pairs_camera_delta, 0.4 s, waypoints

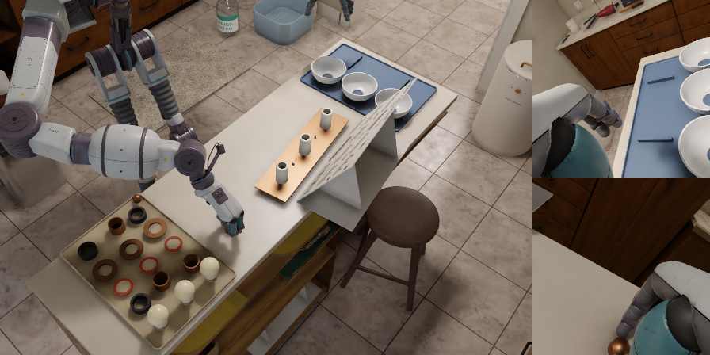R -107 142 1489, 0 63 78, 67 58 -46, 12, tips 22 35 153, 23 80 155, 9 54 93. L 224 -596 1866, 0 64 77, -99 -10 9, 119, tips 22 14 152, 34 -130 153, 9 -130 155. Camera 1267, 0 -63 -78

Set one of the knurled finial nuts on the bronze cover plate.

R: position x=+0 y=+0 z=+0 rotation rx=+0.0 ry=+0.0 rz=+0.0 grip=-12 thumb thumb_x=+0 thumb_y=+7 thumb_z=-1 index index_x=+1 index_y=-7 index_z=-1 middle middle_x=+0 middle_y=+0 middle_z=-2 | L: position x=+0 y=+0 z=+0 thumb thumb_x=+0 thumb_y=+0 thumb_z=+0 index index_x=-1 index_y=+1 index_z=+0 middle middle_x=+0 middle_y=+0 middle_z=+0
